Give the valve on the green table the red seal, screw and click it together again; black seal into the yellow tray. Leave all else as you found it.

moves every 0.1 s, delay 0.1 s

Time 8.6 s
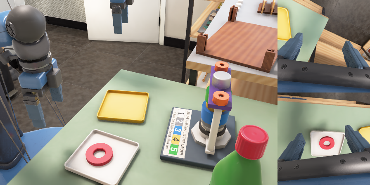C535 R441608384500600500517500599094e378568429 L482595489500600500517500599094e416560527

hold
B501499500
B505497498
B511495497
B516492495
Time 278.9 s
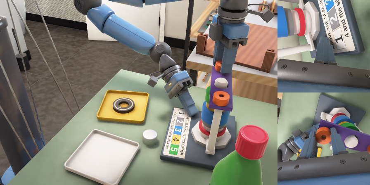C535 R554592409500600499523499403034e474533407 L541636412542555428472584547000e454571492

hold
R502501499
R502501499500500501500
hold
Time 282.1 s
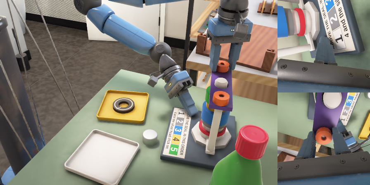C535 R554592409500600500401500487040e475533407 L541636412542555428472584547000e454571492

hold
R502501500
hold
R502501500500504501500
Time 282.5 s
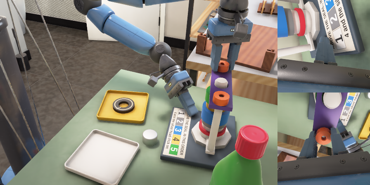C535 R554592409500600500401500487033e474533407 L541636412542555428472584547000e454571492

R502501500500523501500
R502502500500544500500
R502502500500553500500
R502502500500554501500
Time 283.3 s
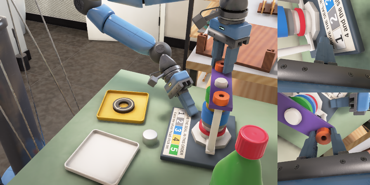C535 R554592409500600500470500596033e474533407 L541636412542555428472584547000e454571492

R502502500500554500500
R502502500500554500500
R502502499500554501500
R502502499500555500500
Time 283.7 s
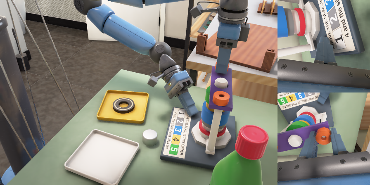C535 R554592409500600500542500591033e474533407 L541636412542555428472584547000e454571492

R502502499500555500500
R502502499500554501500
R502502499500554500500
R502502499500555500500
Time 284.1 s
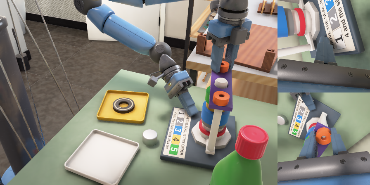C535 R554592409500600500598500520033e475533407 L541636412542555428472584547000e454571492

R502502499500555500500
R502502499500554500500
R502502499500554500500
R502502499500555500500
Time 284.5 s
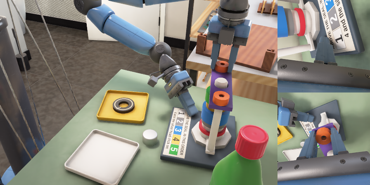C535 R554592409500600500580500440033e475533407 L541636412542555428472584547000e454571492

R502502499500555500500
R502502499500550500510
R502501499500531500507
hold
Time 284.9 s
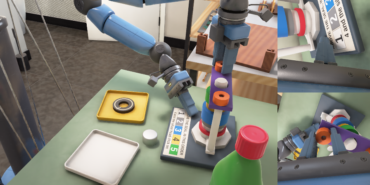C535 R554592409500600500527500404033e475532407 L541636412542555428472584547000e454571492

hold
hold
hold
R502502500
hold
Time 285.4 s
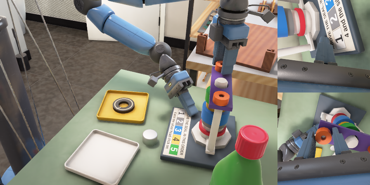C535 R554592408500600500523500403040e474533407 L541636412542555428472584547000e454571492

hold
hold
R502501499500478501500
R502501499500456501500
R502501500501449500500
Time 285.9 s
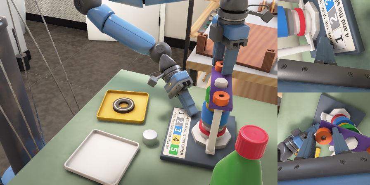C535 R554592409500600500537500407040e475532407 L541636412542555428472584547000e454571492

R501501500501448500500
R501501499500448500500
R502501499500448500500
R502502500500448500500
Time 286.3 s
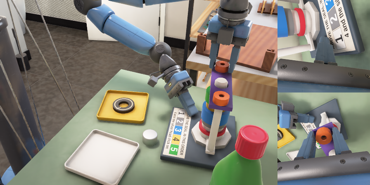C535 R554592409500600500592500461040e475533407 L541636412542555428472584547000e454571492

R502501500500448500500
R502501499500448500500
R502501499500448500500
R502502499500448501500
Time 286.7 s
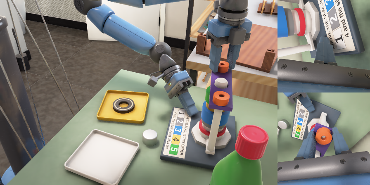C535 R554592409500600500588500548040e474533407 L541636412542555428472584547000e454571492

R502501500500448501500
R502501500501448500500
R501502500501448500500
R502502499500448500500
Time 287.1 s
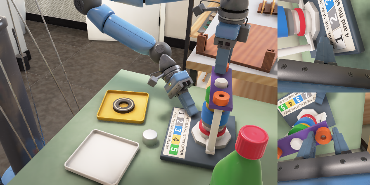C535 R554592409500600500527500596040e474533406 L541636412542555428472584547000e454571492

R502501499500447500500
R502501499500447500500
R502501499500448500500
R502501499500448500500
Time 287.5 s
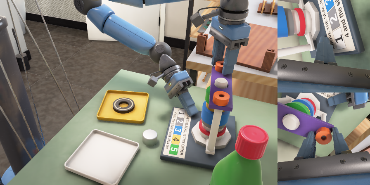C535 R554592409500600500458500591040e475533406 L541636412542555428472584547000e454571492

R502501500500448500500
R502501500500448500500
R502501500500448500500
R502502499500448500500
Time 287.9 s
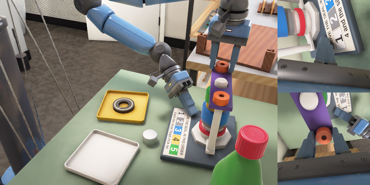C535 R554592409500600500405500532040e475532407 L541636412542555428472584547000e454571492

R501502499500452500500
R502501499500471500500
R502501500500490500500
hold
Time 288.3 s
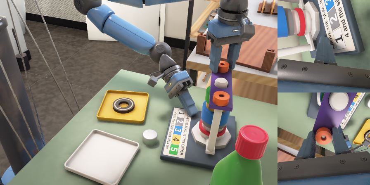C535 R554592409500600500405500468040e475533407 L541636412542555428472584547000e454571492

R502502499500500501460
R502501499
hold
hold
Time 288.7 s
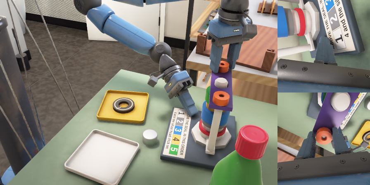C535 R554592409499600500406499467034e475532407 L541636412542555428472584547000e454571492

hold
hold
R502502500500522500500
R502502500500545500500
R502502500500552500500
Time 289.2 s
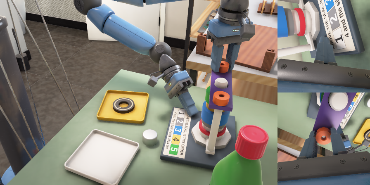C535 R554592409499600500400499490033e475532406 L541636412542555428472584547000e454571492

R502502500500552500500
R502502500499552500500
R502502500499552500500
R502502500499552500500
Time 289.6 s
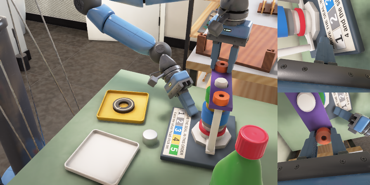C535 R554592409500600500424500565033e475532406 L541636412542555428472584547000e454571492

R502502500499552500500
R502502500499552500500
R502502499499552500500
R502502499499552501500
